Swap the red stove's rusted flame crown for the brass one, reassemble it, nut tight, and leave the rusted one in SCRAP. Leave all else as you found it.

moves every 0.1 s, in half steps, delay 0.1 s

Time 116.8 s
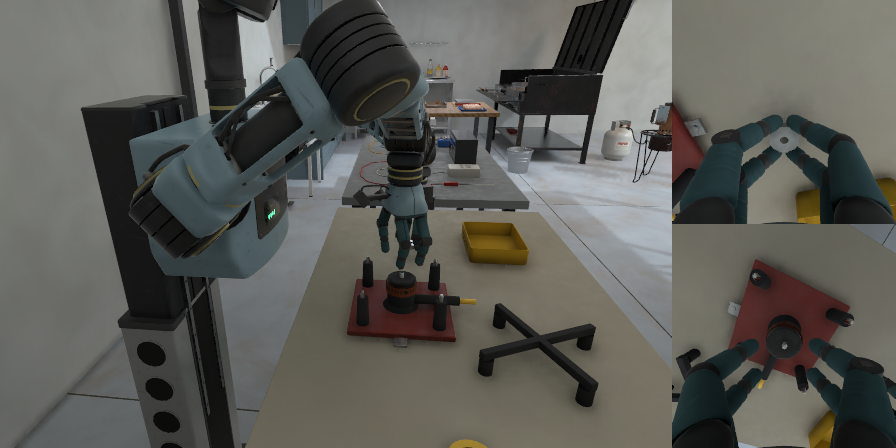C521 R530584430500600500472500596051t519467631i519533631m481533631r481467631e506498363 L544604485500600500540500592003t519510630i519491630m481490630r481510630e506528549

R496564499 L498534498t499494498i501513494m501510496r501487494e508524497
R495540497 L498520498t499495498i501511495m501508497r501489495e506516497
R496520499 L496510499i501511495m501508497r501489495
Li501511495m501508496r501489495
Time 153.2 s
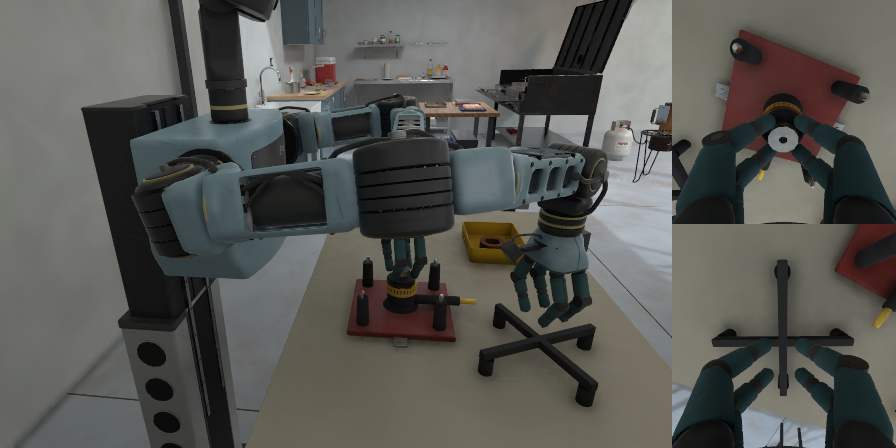C521 R579590393500600500471500596024t519480631i519520631m481520631r481481631e515526352 L530591431500600500475500597021t518519631i519482631m481482631r481518631e536533507

L498498498500368500500i500499500m500499500r500501500e498486500
Re499494504 L498498500500364498500t500499500
L498498500500364498500
R496498501 L498498500500364500500
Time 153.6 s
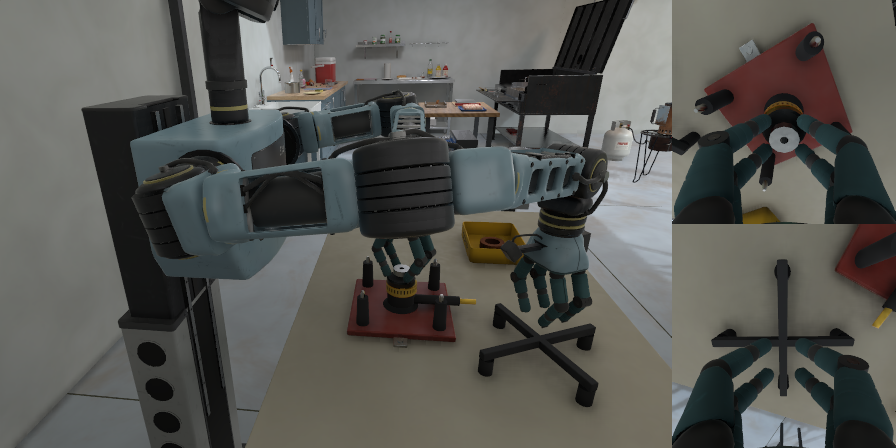C521 R579590393500600500471500596024t519480631i519520631m481520631r481481631e515526352 L530591430500600500414500552026t519521631i519479631m481479631r481521631e535531506

L496500501500364500500
L498500500500364500500
L498500500502364500500
L498498500502364500500
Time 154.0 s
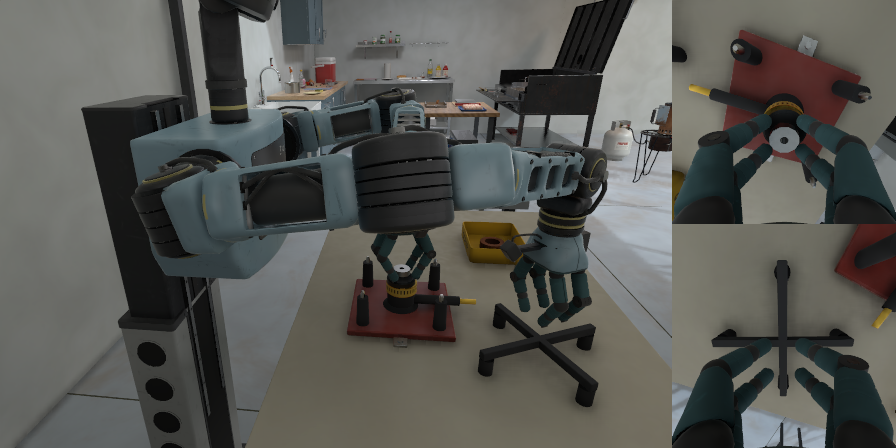C521 R579590393500600500471500596024t519480631i519520631m481520631r481481631e515525352 L530591430500600500404500473025t519521631i519479631m481479631r481521631e535529506

L498498500502364500500
L498498500500364498500e498488498
L498500500500364498500
L498500500500364498500
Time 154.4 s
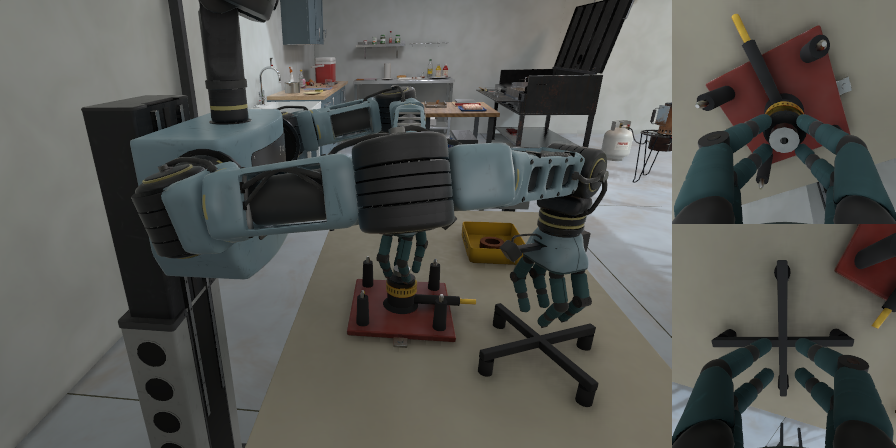C521 R579590393500600500471500596024t519480631i519520631m481520631r481481631e515525352 L530591430500600500454500411025t519521631i519479631m481479631r481521631e535528506

L498498502500364500500e496482499
L498498500500364500500
L496498501500364500500
L498500500502364500500
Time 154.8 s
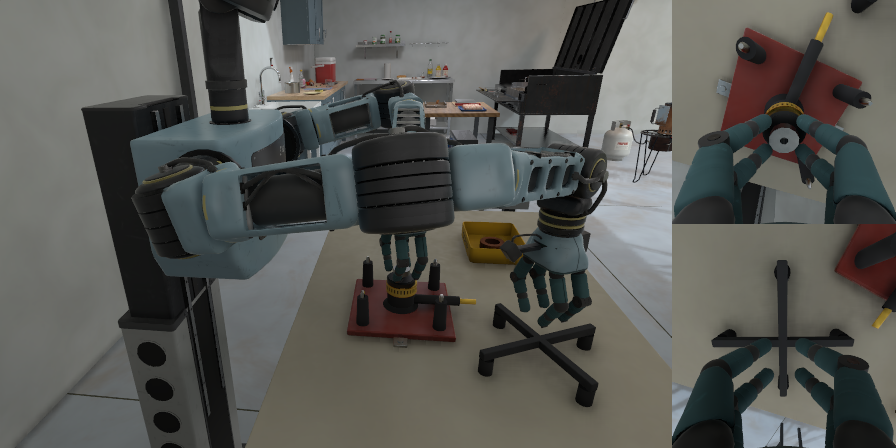C521 R579590393500600500471500596024t519480631i519520631m481520631r481481631e515525352 L530591430500600500533500406025t519521631i519479631m481479631r481521631e534525506

L498500500502364500500
L498498500502364500500
L498498500500364500500
L498498500500364500500
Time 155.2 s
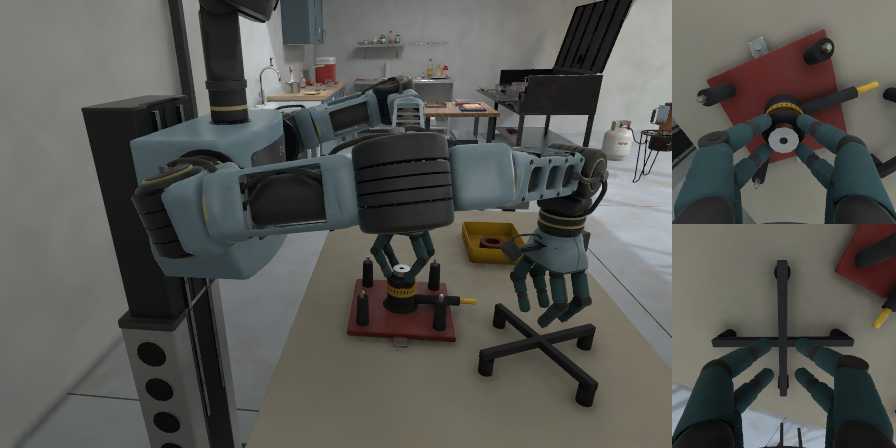C521 R579590393500600500471500596024t519480631i519520631m481520631r481481631e515525352 L530591430500600500591500459025t519521631i519479631m481479631r481521631e534523506

L498500500500364500500e495480497
L498500500500364500500
L498500500502364500500
L498498500502364500500
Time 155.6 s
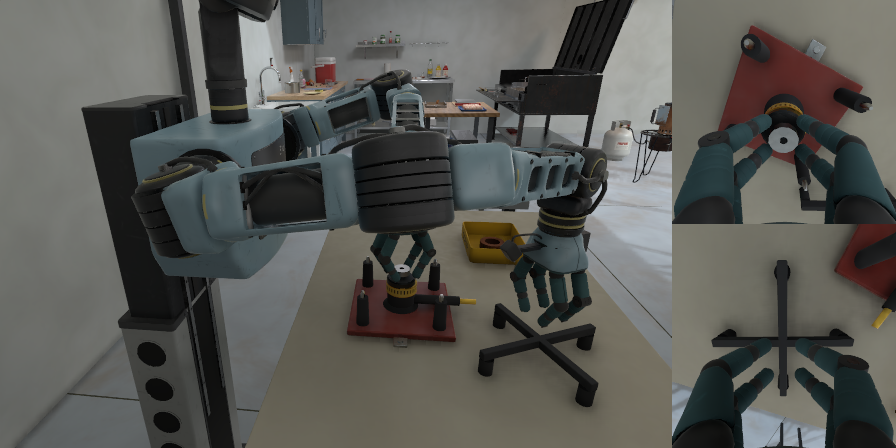C521 R579590393500600500471500596024t519480631i519520631m481520631r481481631e515525352 L530591430500600500592500538025t519521631i519479631m481479631r481521631e533519505

L498498500500372500500
L498498500500410500500
L498500500500452500500
hold
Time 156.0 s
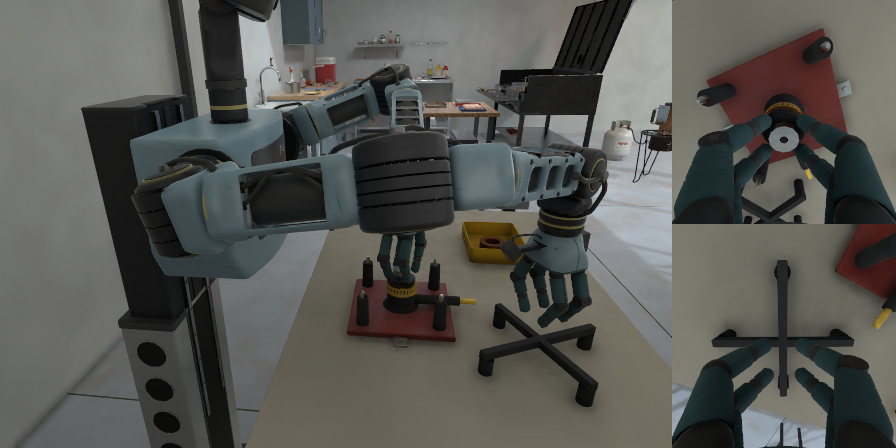C521 R579590393500600500471500596024t519480631i519520631m481520631r481481631e515525352 L530591430500600500548500588025t519521631i519479631m481479631r481521631e532517505

L498498500
hold
Lt500494500i500506500m500505500r500495500
Li500510500
Lt500494500i500505500m500505500r500495500
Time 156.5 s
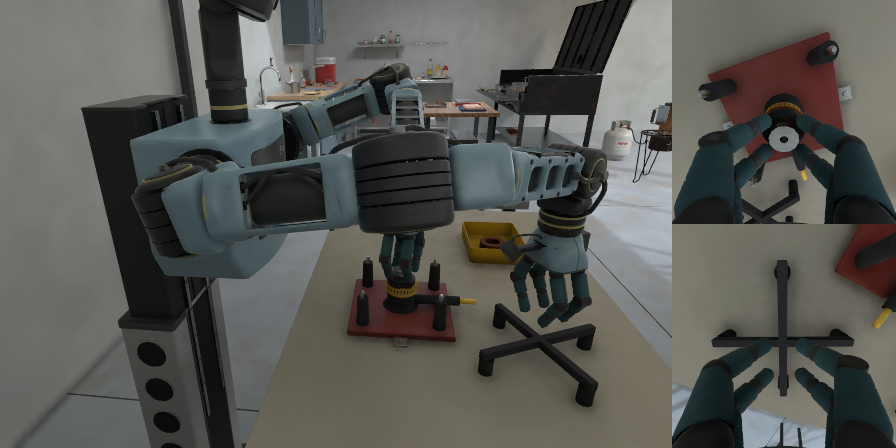C521 R579590393500600500471500596024t519480631i519520631m481520631r481481631e515525352 L530591430500600500545500589023t519519631i519480631m481480631r481520631e532516504

Lt500495500i500505500m500505500r500495500
Lm500505500r500495500
Lt500496498i500505498m500505498r500495498
L498500500500508500500t500494497i500509496m500507496r500493496
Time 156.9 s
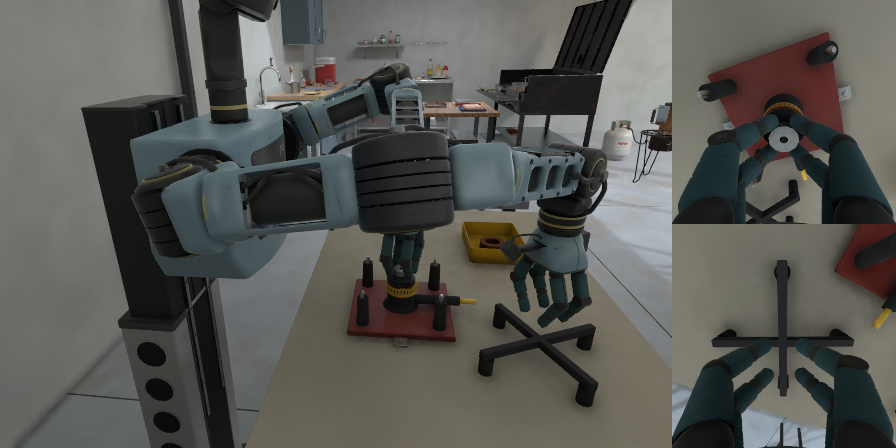C521 R579590393500600500471500596024t519480631i519520631m481520631r481481631e515525352 L530591430500600500545500589010t519513632i519487631m481486631r481513631e532516504

L498500500500546500500t500494497i500510496m500508496r500492496
L498500500500590500500t500493497i500511495m500510496r500491496
L498498500498620500500i500511495m500510496r500490496e504516501
L498498500498632500500t500493497i500513494m500511495r500489495
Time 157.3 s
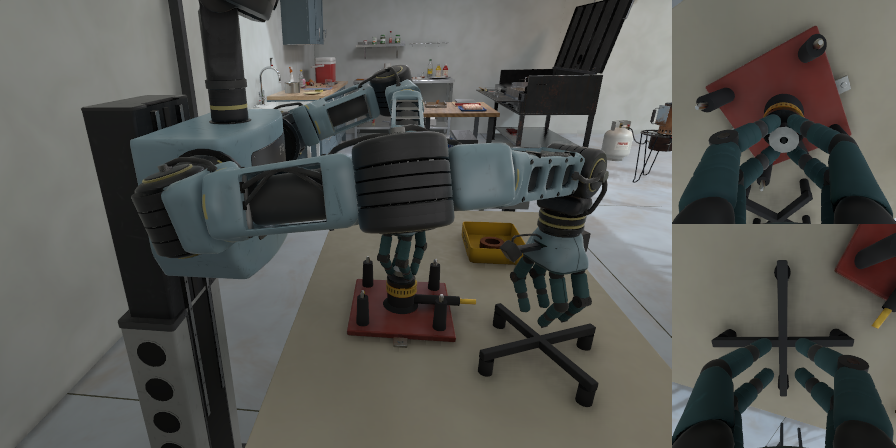C521 R579590393500600500471500596024t519480631i519520631m481520631r481481631e515525352 L530591430500600500564500577005t519511630i519489630m481489630r481511630e533518505

L498498500498636500500t499492496i500515493m500512494r500487494
L498498500500638498500t499491496i500516492m500514493r500485493
L498498500500638498500
L498498500500636500500
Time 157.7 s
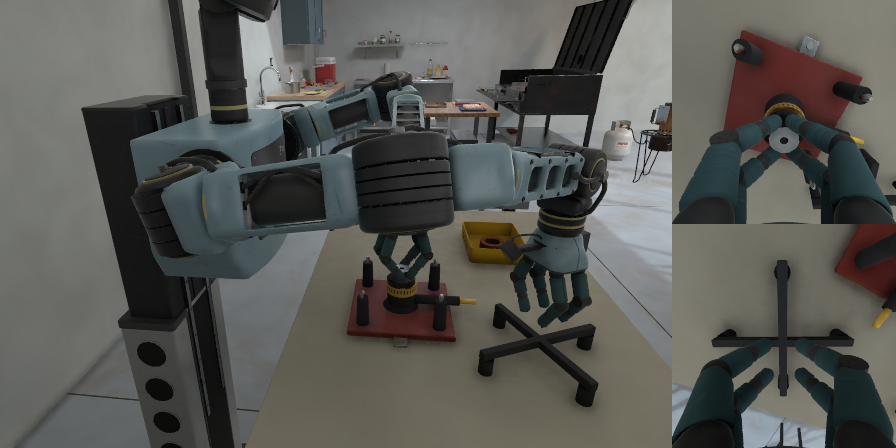C521 R579590393500600500471500596024t519480631i519520631m481520631r481481631e515525352 L530591430500600500600500508002t519509629i519490630m481490629r481510629e533521505

L498498500500636500500e504516501
L498498500500636500500
L498498500498636500500
L498498500498636500500
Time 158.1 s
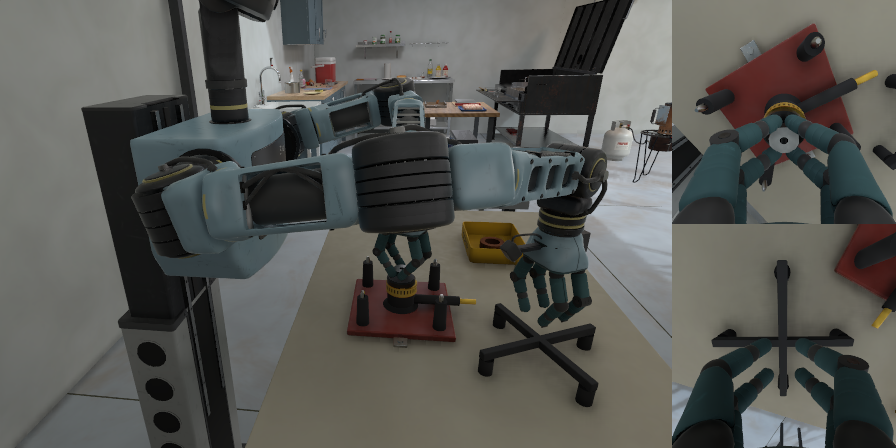C521 R579590393500600500471500596024t519480631i519520631m481520631r481481631e515525352 L530591430500600500574500432002t519508629i519490630m481490629r481510629e534524506

L498498500498636500500e502512500
L498498500500636500500
L498498500500636500500
L498498500500636500500
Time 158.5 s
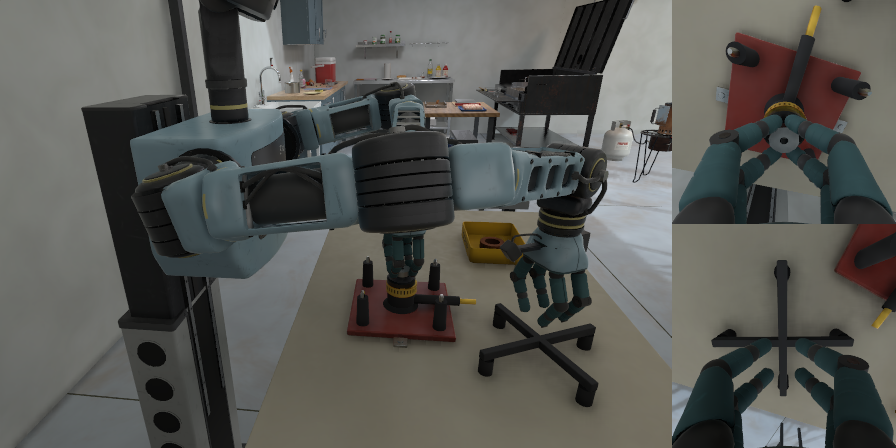C521 R579590393500600500471500596024t519480631i519520631m481520631r481481631e515525352 L530591430500600500502500400002t519508629i519490629m481490629r481510629e535526506

L498498500498638500500
L498498500498638500500
L498498500498636500500e500508502
L498498500500636500500
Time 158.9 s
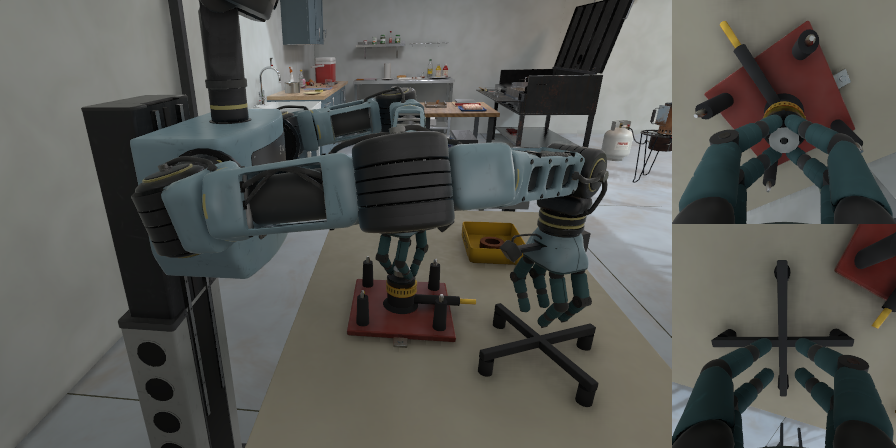C521 R579590393500600500471500596024t519480631i519520631m481520631r481481631e515525352 L530591430500600500428500431002t519508629i519490629m481491629r481510629e535529506

L498498500500636500500
L498498500500636500500
L498498500500636500500
L498498500500636500500
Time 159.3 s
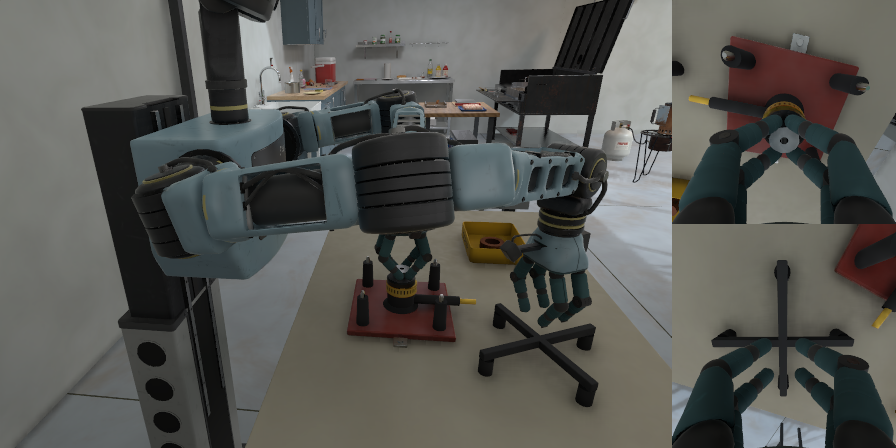C521 R579590393500600500471500596024t519480631i519520631m481520631r481481631e515525352 L530591430500600500400500505002t519508629i519490629m481491629r481510629e535530506

L498498500500638500500e500504502
L498498500500638500500
L498498500500636500500
L498498500500628502500
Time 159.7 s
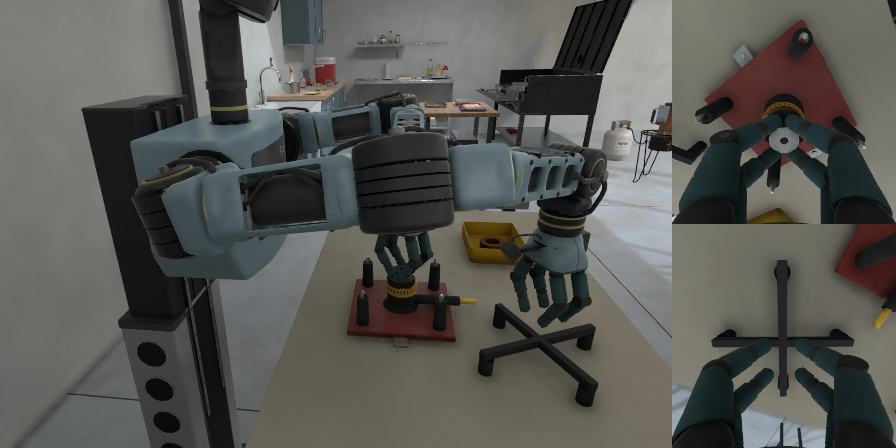C521 R579590393500600500471500596024t519480631i519520631m481520631r481481631e515526352 L530591430500600500435500576002t519508629i519490629m481491629r481510629e535532506

L498498502500592502500
hold
hold
Lt499494497i500513494m500511495r500488494
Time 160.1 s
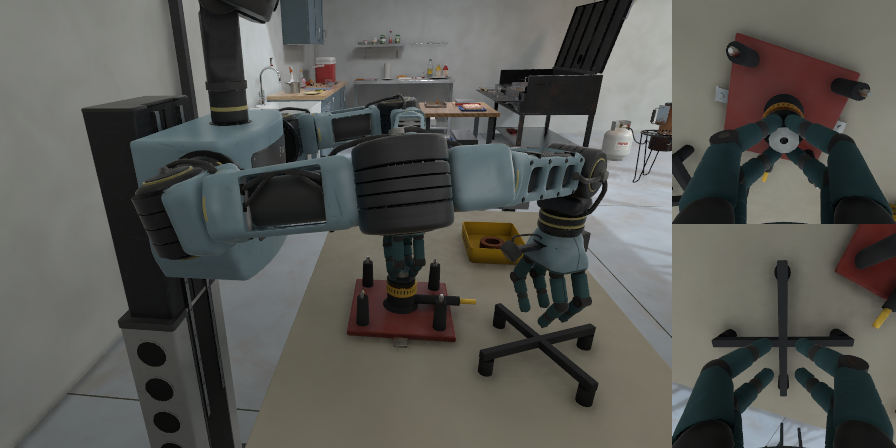C521 R579590393500600500471500596024t519480631i519520631m481520631r481481631e515526352 L530591430500600500489500599002t519508629i519490629m481491629r481510629e536533507

Lt499496498i500510496m500507497r500492496
Lm500508496r500491496
Lt499499499i500506497m500504498r500495498
Lt500506501i500497500m500496501r500504500
Lt500510502i500491501m500491502r500509502
L498498500500494498500t500510502i500490502m500490502r500510502
L498498500500456498500t499508501i500491501m500490501r500508501
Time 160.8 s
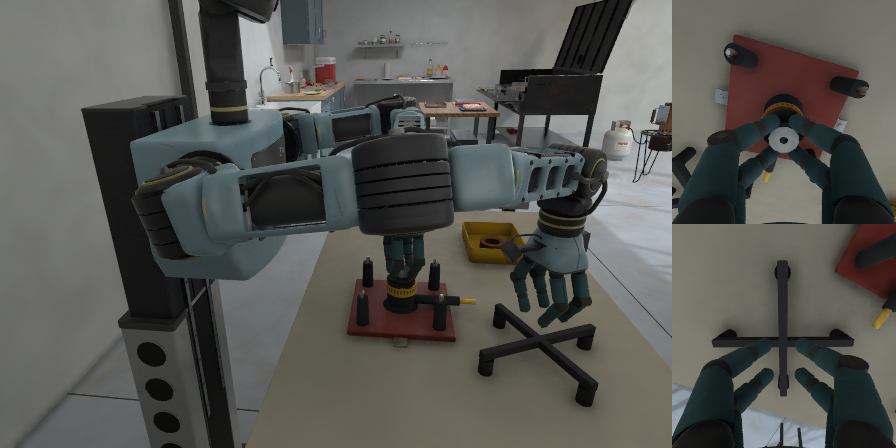C521 R579590393500600500471500596024t519480631i519520631m481520631r481481631e515526352 L530591430500600500490500600011t519514630i519487630m481487630r481513630e536533507

L498500500500412500500t500503500i500496500m500495500r500504500
L498500500500378500500i500499500m500499500r500501500e499492496
L498500500500366500500t500499500
L498498500500364500500
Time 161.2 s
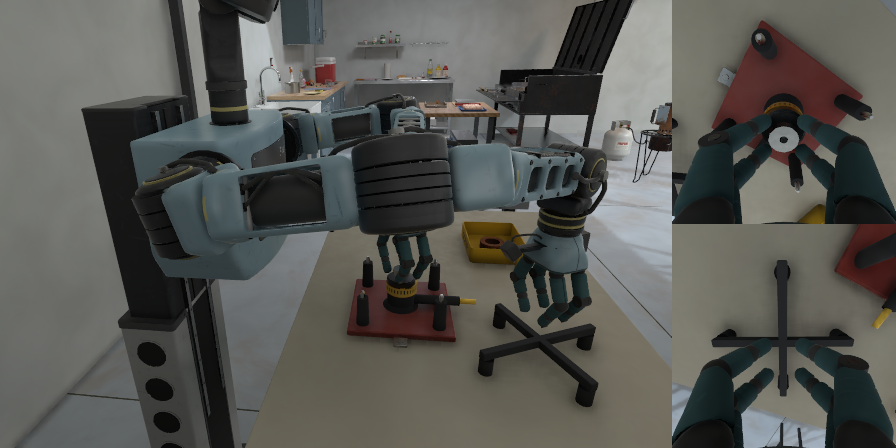C521 R579590393500600500471500596024t519480631i519520631m481520631r481481631e515526352 L530591430500600500451500587026t519521631i519479631m481479631r481521631e536532507

L496500501500364500500
L498498500502364500500e499490496
L498498500502364500500
L498498500502364498500
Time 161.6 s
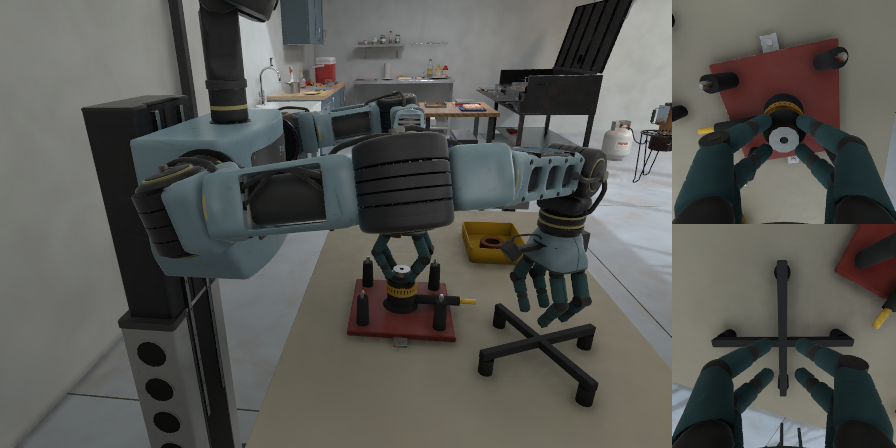C521 R579590393500600500471500596024t519480631i519520631m481520631r481481631e515525352 L530591430500600500403500524025t519520631i519479631m481479631r481520631e535531506

L498500500500364498500
L496500501500364498500e498486500
L498500500500364500500
L498498500500364500500
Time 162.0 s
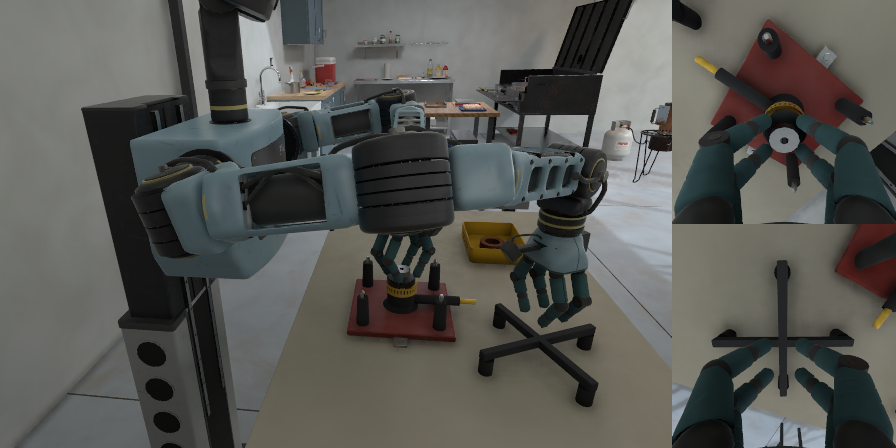C521 R579590393500600500471500596024t519480631i519520631m481520631r481481631e515525352 L530591430500600500416500446025t519520631i519479631m481479631r481520631e535529506

L498498500500364500500
L498498500502364500500
L498500502502362500500e498486498
L498500500502362500500
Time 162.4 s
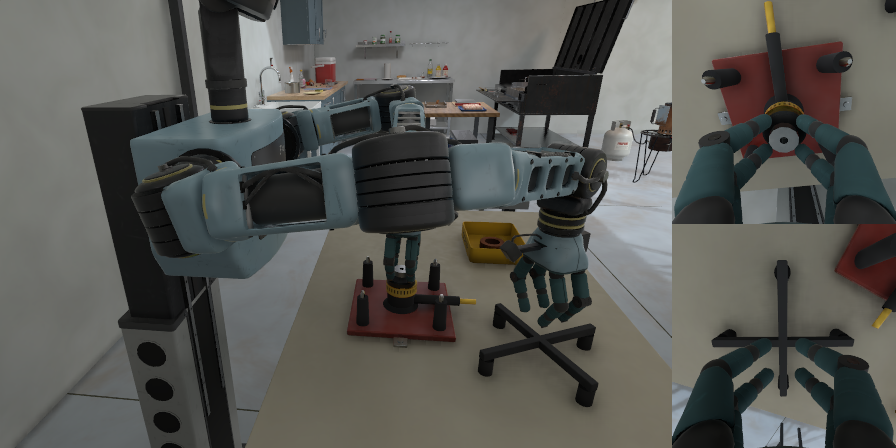C521 R579590393500600500471500596024t519480631i519520631m481520631r481481631e515525352 L530591430499600500482500402025t519520631i519479631m481479631r481520631e535527506

L498498500500364498500
L498498500500364498500
L498498500500364500500
L498500500500364500500e495482497
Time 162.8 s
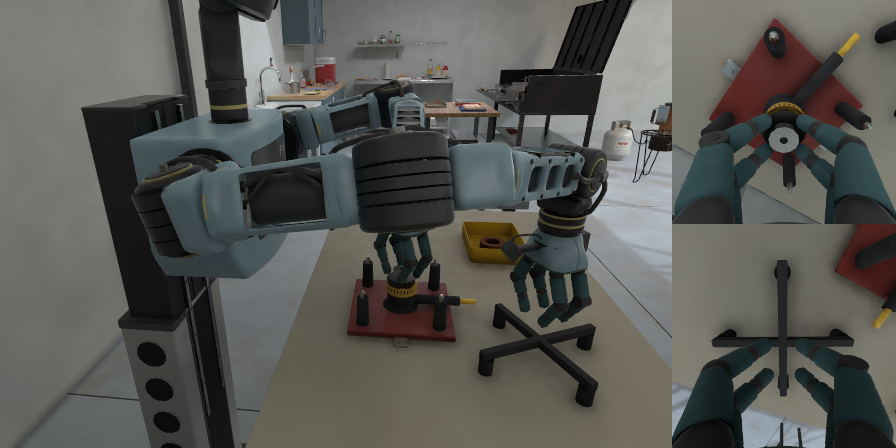C521 R579590393500600500471500596024t519480631i519520631m481520631r481481631e515525352 L530591430500600500559500420025t519520631i519479631m481479631r481520631e534524506

L498500500502364500500
L498498500502364500500
L498498500500364500500
L498498500500364500500
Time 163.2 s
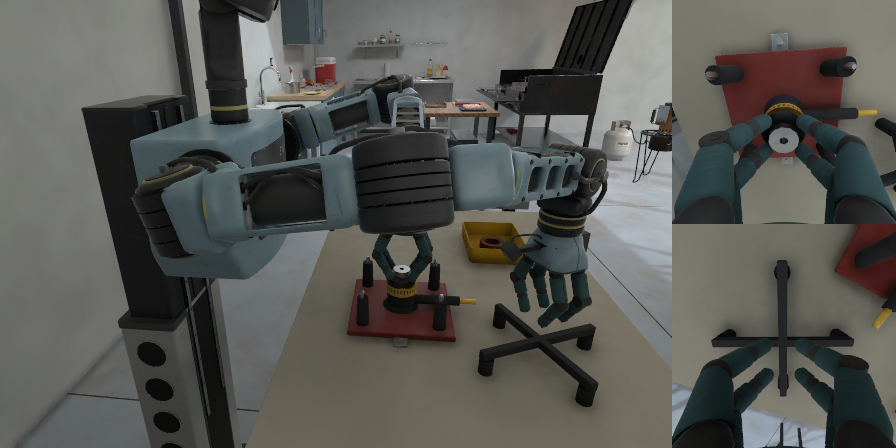C521 R579590393500600500471500596024t519480631i519520631m481520631r481481631e515525352 L530591430500600500599500488025t519520631i519479631m481479631r481520631e534521505

L498500500500364500500
L498498500500362500500
L498500500500370500500e494480491
L498500500500408500500
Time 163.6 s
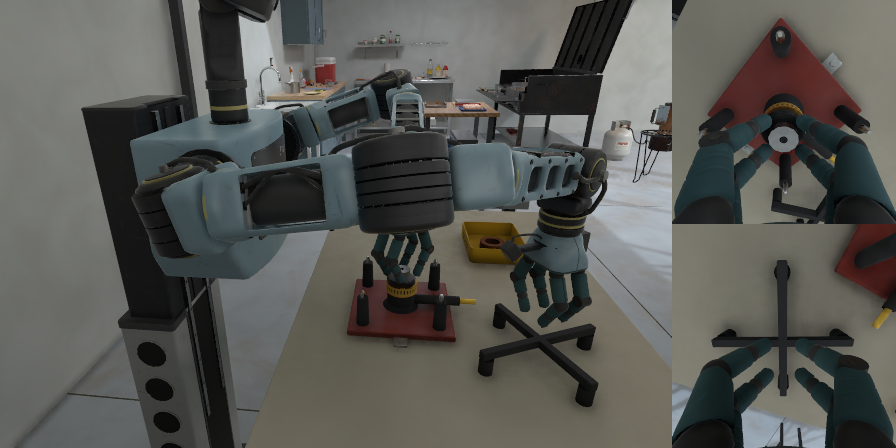C521 R579590393500600500471500596024t519480631i519520631m481520631r481481631e515525352 L530591430500600500576500565025t519520631i519479631m481479631r481520631e533519505

L498498500
hold
L498498500500498500500
hold
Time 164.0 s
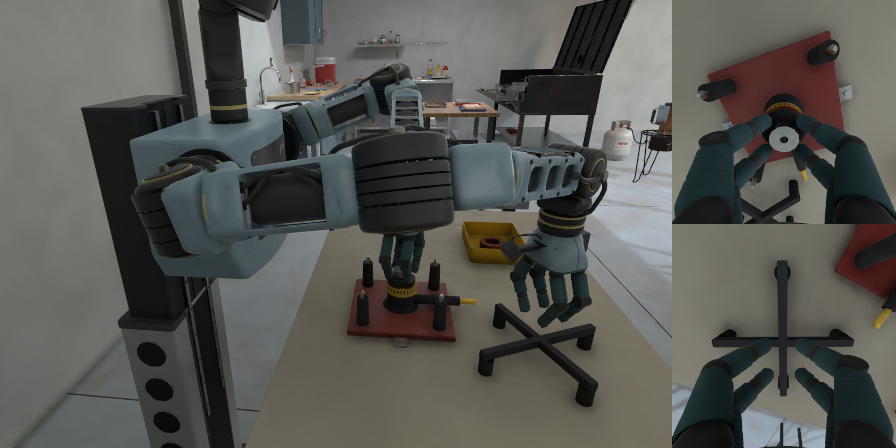C521 R579590393500600500471500596024t519480631i519520631m481520631r481481631e515525352 L530591430500600500545500589025t519520631i519479631m481479631r481520631e532516505

Lt500495500i500505500m500505500r500495500
Lm500510500
Lt500495500i500505500m500504500r500495500
Lt500495500i500505500m500505500r500495500
Lt500495500i500505500m500503500r500495500
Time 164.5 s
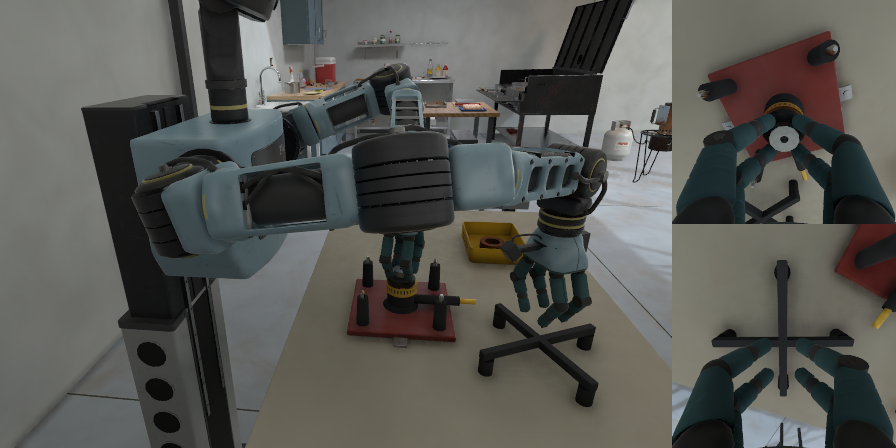C521 R579590393500600500471500596024t519480631i519520631m481520631r481481631e515525352 L530591430500600500545500589016t519516631i519484631m481486631r481516631e532516504

Lt500498499i500504499m500505499r500496499
L498500500500508500500t500495497i500509496m500510496r500492496
L498500500500544500500t500493496i500512494m500513494r500489494
L498500500500588500500m500510495r500490495
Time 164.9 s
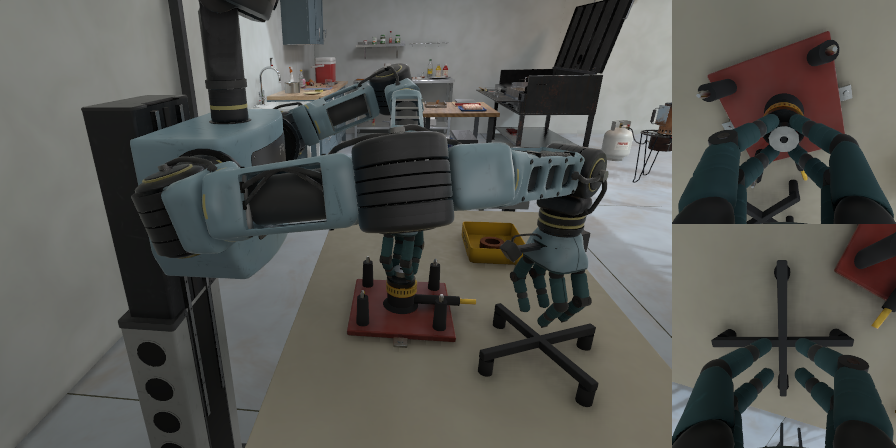C521 R579590393500600500471500596024t519480631i519520631m481520631r481481631e515525352 L530591430500600500546500589009t519513631i519487631m481489631r481512630e532517504

L498498502500620500500t500492497i500512495m500511495r500490496
L498498502500634500500i500512495m500511495r500489496
L498498502500636500500t499492497i500514494m500513494r500487494
L498498500500636500500t499492497i500516493m500515494r500486494
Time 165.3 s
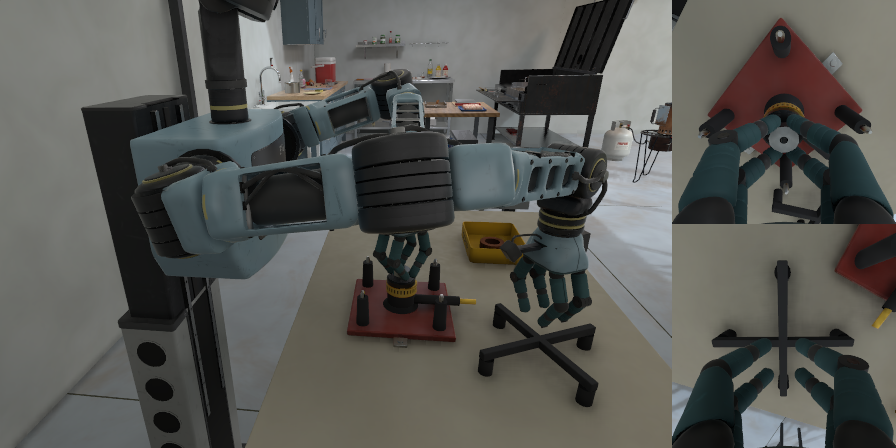C521 R579590393500600500471500596024t519480631i519520631m481520631r481481631e515525352 L530591430500600500588500547005t519510629i519489630m481491629r481510629e533520505

L498498502500636500500t499491497m500516493r500485493e504516501
L498498502498636500500
L498498502498636500500t499492496i500516492
L498498502498638500500
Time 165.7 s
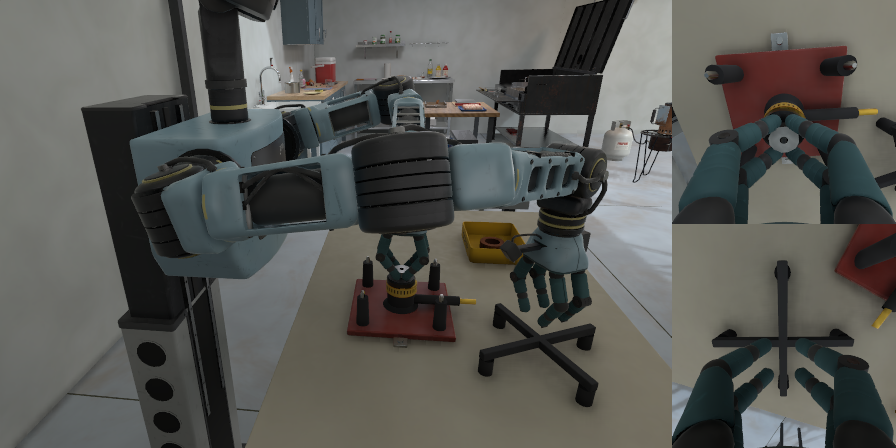C521 R579590393500600500471500596024t519480631i519520631m481520631r481481631e515525352 L530591430500600500595500468003t519509629i519489630m481492630r481509629e534523505

L498498502500638500500e502510500
L498498502500636500500
L500498500500636500500
L500498500498636500500
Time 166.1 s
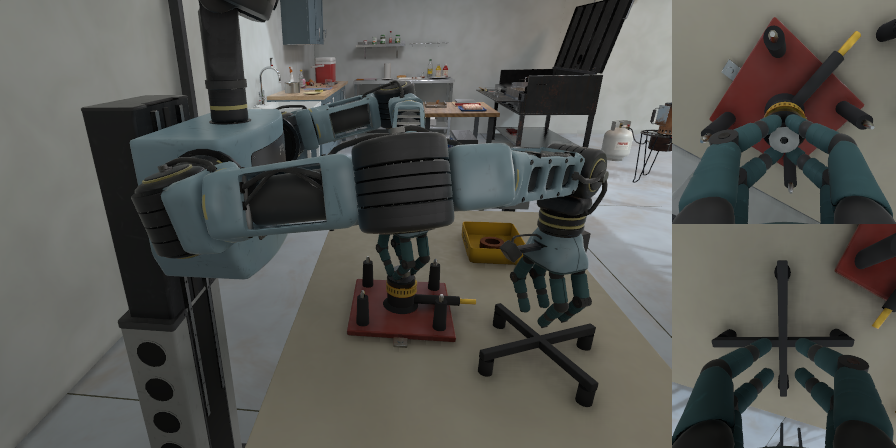C521 R579590393500600500471500596024t519480631i519520631m481520631r481481631e515525352 L529591430499600500541501409003t519509629i519490630m481492630r481509630e534525506

L500498500498636500500
L500498500498636500500
L500498500498636500500e501506504
L498498500498638500500
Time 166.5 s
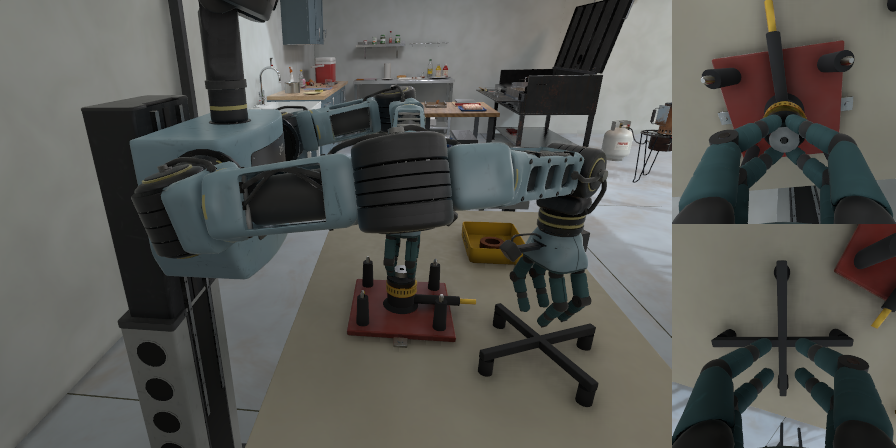C521 R579590393500600500471500596024t519480631i519520631m481520631r481481631e515525352 L529591430499600500462500407003t519509629i519490630m481492630r481510630e535528506

L498498500498638500500
L498498500500638500500
L498498500500636500500
L498498500500636500500
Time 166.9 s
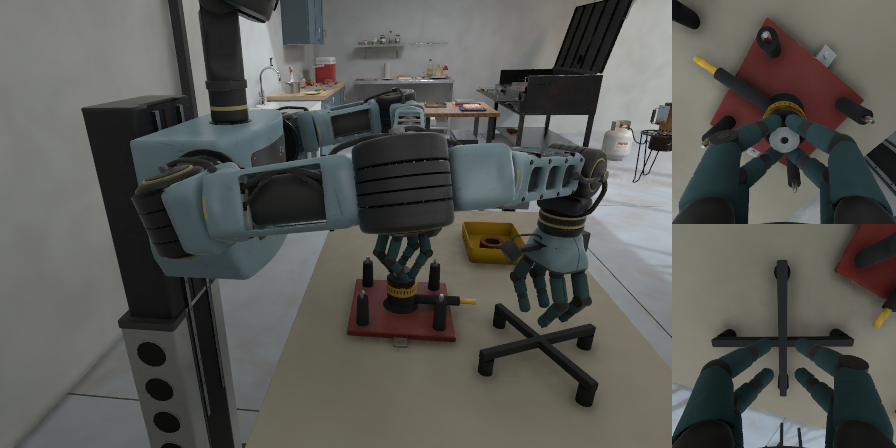C521 R579590393500600500471500596024t519480631i519520631m481520631r481481631e515525352 L530591430500600500406500465003t519509629i519490630m481493630r481510630e535529506

L498498500498636500500e500506502
L498498500498636500500
L498498500498636500500
L498498500500636500500
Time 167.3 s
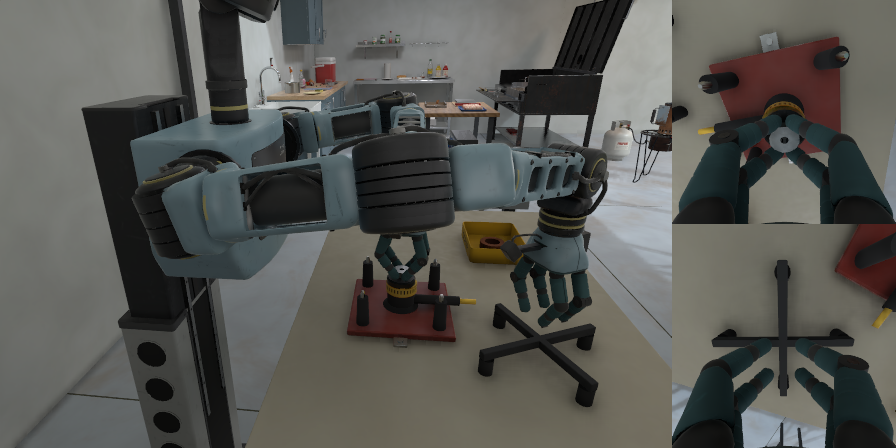C521 R579590393500600500471500596024t519480631i519520631m481520631r481481631e515525352 L530591430500600500410500544003t519509629i519490630m481493630r481510630e535531506

L498498500500636500500
L496498501500630500500
L498498500500592500500
L498498500500548500500
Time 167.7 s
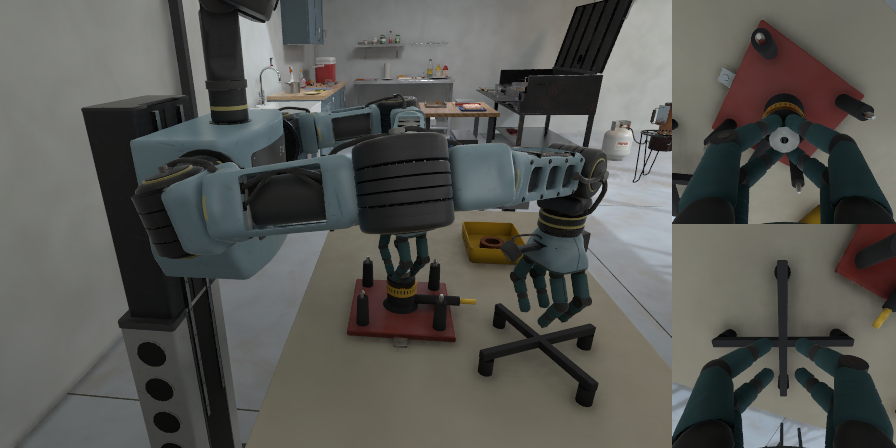C521 R579590393500600500471500596024t519480631i519520631m481520631r481481631e515525352 L530591430500600500469500595003t519509629i519490630m481493630r481510630e536533507

hold
Lt499496499i500510496m500509496r500491496
hold
Lm500508496
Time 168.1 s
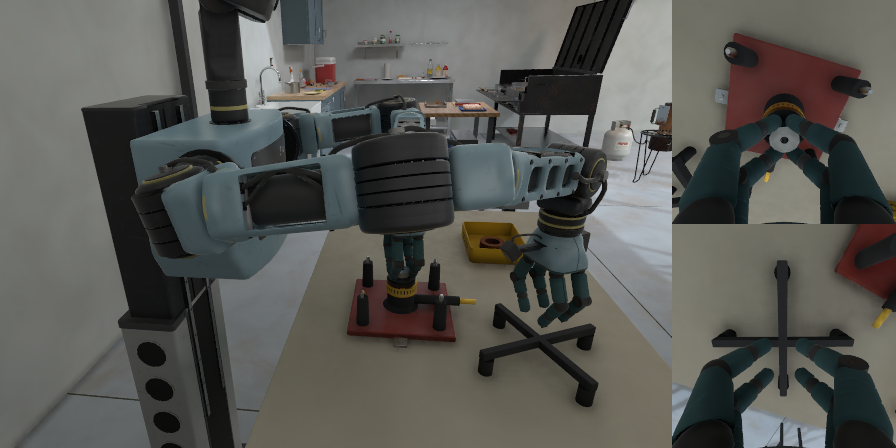C521 R579590393500600500471500596024t519480631i519520631m481520631r481481631e515525352 L530591430500600500490500599004t519510630i519490630m481492630r481510630e536533506

Lt499499499i500506497m500504497r500495497
Lt499505501i500497500m500495500r500504500
Lt499510501i500491501m500489501r500509501
L498498502500494500500t499510501i500490501m500488501r500510501
L498498502500456500500t500508501i500491501m500489501r500509501e500494498
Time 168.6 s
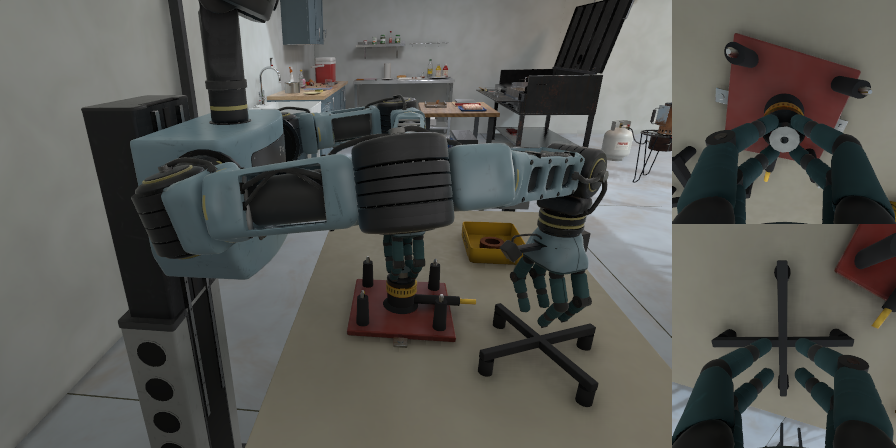C521 R579590393500600500471500596024t519480631i519520631m481520631r481481631e515525352 L530591430500600500490500599016t519517631i519485630m481486630r481515630e536533506

L498500500500412500500t500503501i500496501m500495501r500504501
L496500501500378500500t500500501i500499500m500499500
L496500501500366500500t500499500m500501500r500499500e498488500
L498498500500364500500i500501500r500499500
